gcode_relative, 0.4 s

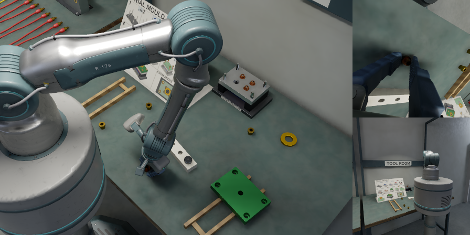R 292 -96 21, 0 34 -94, 0 94 34, 24. Base. Camera -115 -663 1156, 43 44 -79, 71 -70 0

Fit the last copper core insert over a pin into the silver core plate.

G91 G1 X0.1 Y-0.2 Z-0.6 A0.2 B0.1 C0.0 S0.0
